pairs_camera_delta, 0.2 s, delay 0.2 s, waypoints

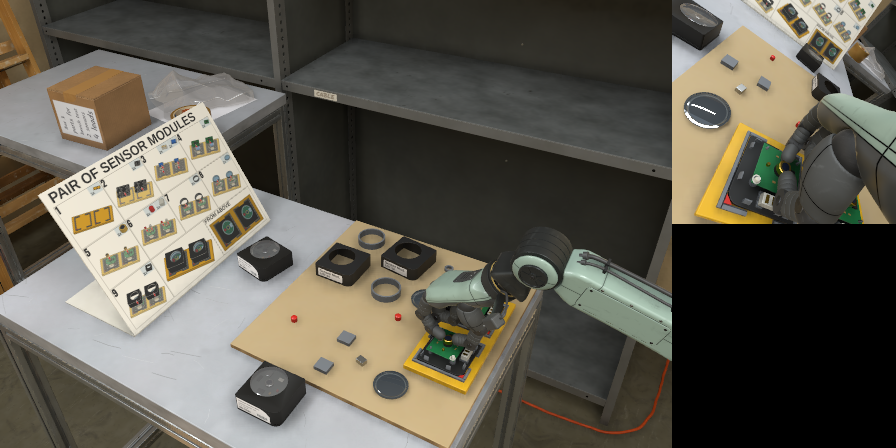R 190 199 1075, 3 81 58, -75 -37 56, 3, tips 17 40 128, 24 69 130, 8 54 76, -14 51 68. Base. Camera 829, -3 -82 -58

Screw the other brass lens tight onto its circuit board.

position x=+0 y=+2 z=+1 rotation rx=-0.7 ry=-16.1 rz=-11.6 grip=+7 thumb thumb_x=+1 thumb_y=-5 thumb_z=+0 index index_x=-1 index_y=+6 index_z=+0 middle middle_x=+0 middle_y=+0 middle_z=+2 ring ring_x=+0 ring_y=+0 ring_z=+1 | base forward=+1 left=+0 turn_left=+0.0
